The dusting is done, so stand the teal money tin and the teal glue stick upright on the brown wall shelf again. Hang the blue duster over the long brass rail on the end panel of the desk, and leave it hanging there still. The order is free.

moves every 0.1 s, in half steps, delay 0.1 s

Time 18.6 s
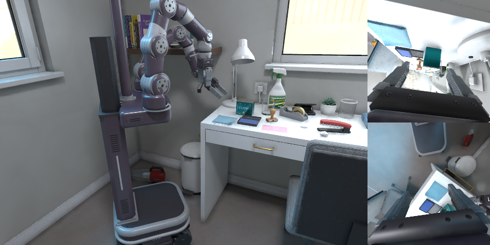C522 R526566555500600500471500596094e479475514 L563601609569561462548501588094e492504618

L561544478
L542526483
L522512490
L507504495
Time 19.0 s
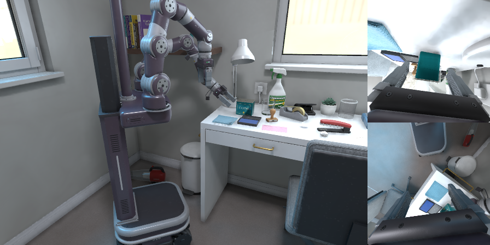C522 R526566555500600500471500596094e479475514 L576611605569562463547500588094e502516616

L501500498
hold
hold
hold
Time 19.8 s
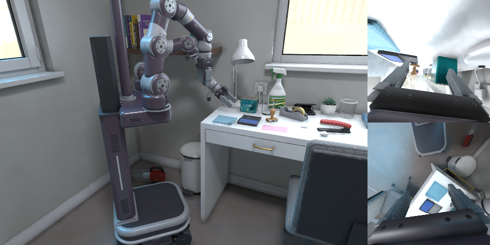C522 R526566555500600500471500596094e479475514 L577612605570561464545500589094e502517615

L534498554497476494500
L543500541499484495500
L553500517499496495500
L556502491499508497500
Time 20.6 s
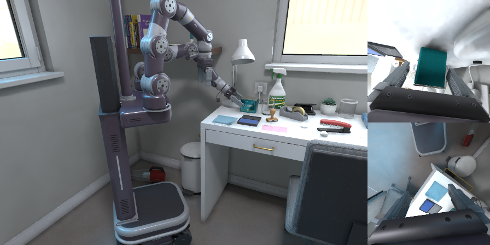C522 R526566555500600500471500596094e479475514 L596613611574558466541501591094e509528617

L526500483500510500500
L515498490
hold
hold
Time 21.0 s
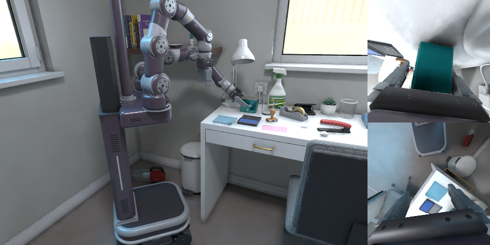C522 R526566555500600500471500596094e479475514 L602614608572558461547500588094e512533616

hold
hold
L498498499501500498460
L498498499501500498460
L497498498500500500460
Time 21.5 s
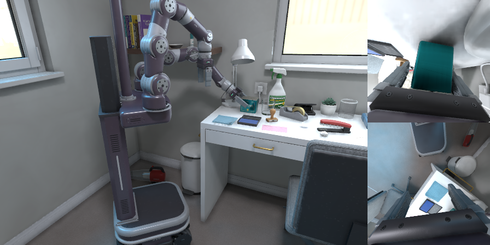C522 R526566555500600500471500596094e479475514 L602614608572557462547500588080e512533616

L498500499500500500490
L498500499500500500490
L498500499500500500490
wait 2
L498496499
L498486499
L493472496
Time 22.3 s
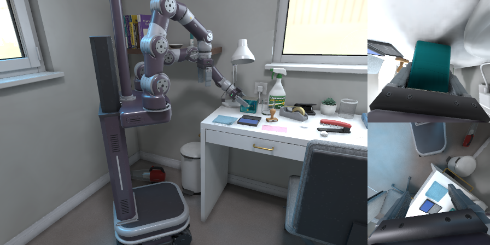C522 R526566555499600500471500596094e479475514 L602614608572557462547500588076e512532616

L469458489
L438458480
Re502502501 L412464472e467426490
L399472467e463428488
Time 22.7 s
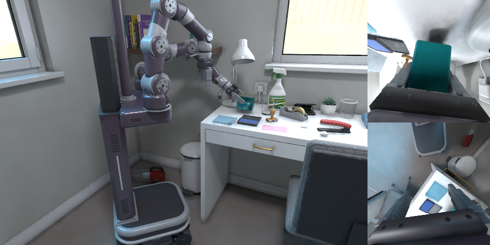C522 R526566555499600500471500596094e479475514 L593607605573557462547500589076e508523615

L394472467
L397464471499500502500
L404444479500498500500
L412426489498498499500
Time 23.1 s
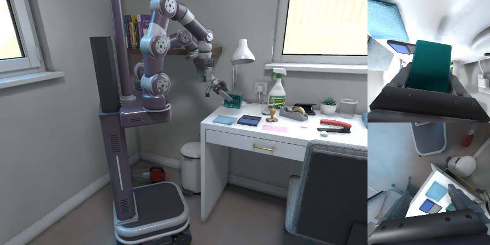C522 R526566555499600500471500596094e479475514 L572600600573558463546500589076e498508612

L425412498498496499500
L437404505500496500500
L442398508500496500500
L444396509500494500500
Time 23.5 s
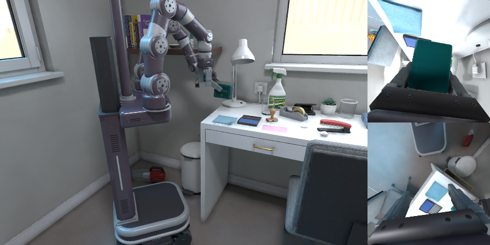C522 R526566555499600500471500596094e479476514 L557582600574558465543500590076e482492609

L443396511500494500500
L443398511500494500500
L443398511500494500500
L446398510500494500500
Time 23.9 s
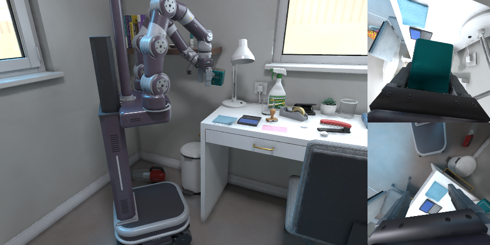C522 R526566555499600500471500596094e479476514 L545561602575558468539500592076e460479603

L445398512500494500500
L444396516500492500500
L447396525500490500500
L452398532500486500500
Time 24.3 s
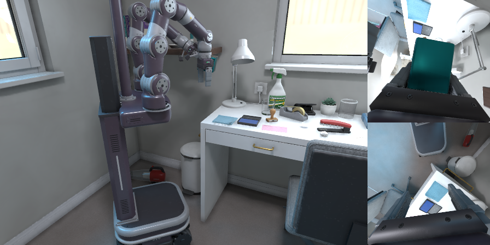C522 R526566555499600500471500596094e479476514 L534541605577558472534500594076e438474593

L458400545500482500500
L462402559500476500500
L471410574501470498500
L481418586503466499500
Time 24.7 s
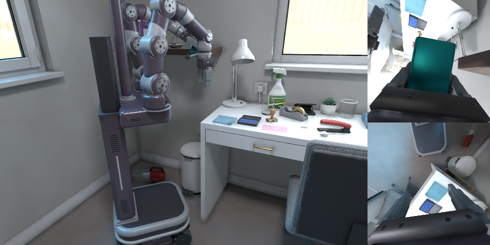C522 R526566555499600500471500596094e479476514 L525521615580557483520501598076e426474584

L492432597503462499500
L502444605501460498500
L510458607499460497500
L515468610501458498500
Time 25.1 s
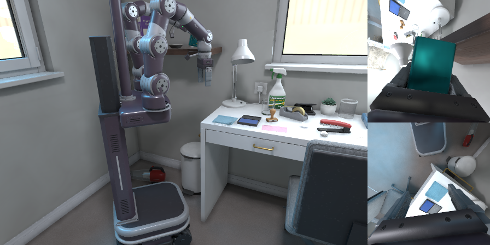C522 R526566555500600500471500596094e479476514 L524508635582558504495500600076e428474582

L519478610501458498500
L525486609501460498500
L528506599501464498500
L531524582501470498500
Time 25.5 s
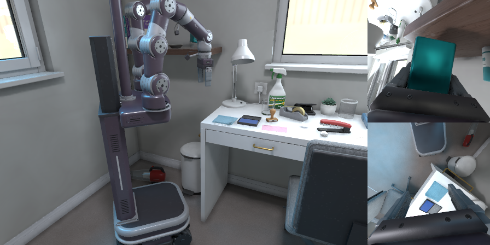C522 R526566555500600500471500596094e479476514 L529506658577558527467501594076e436473590

L528536555501480498500
L520540530501490498500
L509536512
L501530503
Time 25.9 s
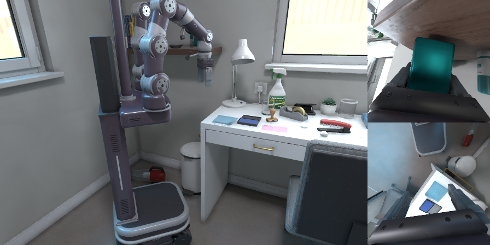C522 R526566555500600500471500596094e479475514 L534514668574557536456501590076e443473598

L500518500
hold
hold
R504506500501496498460 L500504500499500502518
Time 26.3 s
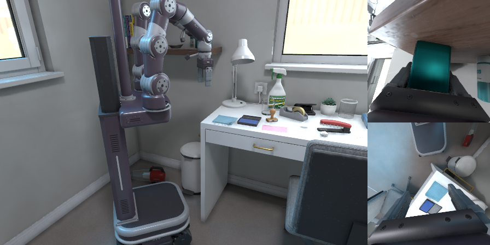C522 R525566555500600500471500596094e479475514 L534516668574557536456500590076e443473598

R512512503501490498460
R526524503502480497460
R535536504505472496478
R544548504506466494500 L491490492
